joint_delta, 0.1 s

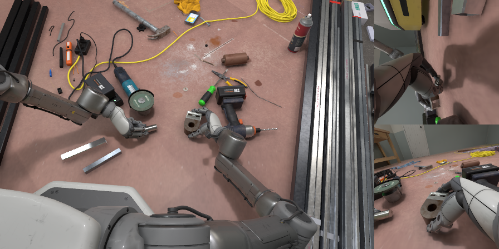R joints 14 48 -50 81 -4 3 106, 614 -261 28, 18 71 -68, 98 -14 12, 91, tips 10 -1 134, 25 108 136, 6 105 135, -11 104 131. L joints 71 22 -128 67 28 43 -32, 569 -69 29, 34 -71 -62, 90 43 0, 7, tips 16 -33 134, 17 -66 135, 7 -47 75, -11 -44 67. Torso joints 55. Camera 47 -251 941, 52 1 -85, 7 -100 3

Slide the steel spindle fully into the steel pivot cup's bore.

R499499502500499500499485t500525500i499487502m500492500r500495501 L535519514562511458551493t502473490i504528488m500500497r500499497
